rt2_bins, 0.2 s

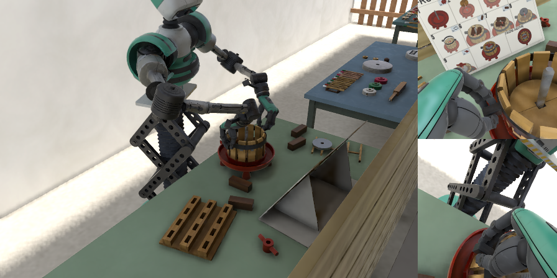R 323 -190 907, 0 3 -100, -87 49 2, 12, tips 15 30 125, 22 57 126, 7 58 125, -10 43 56, -22 42 51. L 425 -12 908, -16 -35 -92, -87 49 -3, 12, tips 15 -31 124, 22 -58 125, 6 -57 125, -10 -43 55, -22 -42 51. Base. Camera 680 -1398 1695, -29 80 -52, 95 32 -3

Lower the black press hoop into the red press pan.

0 128 128 128 128 128 128 218 128 126 128 128 130 127 128 129 128 128 128 128 128 128 128 128 128 128 128 128 128 217 128 129 128 128 127 128 128 127 128 128 128 128 128 128 128 128 128 128
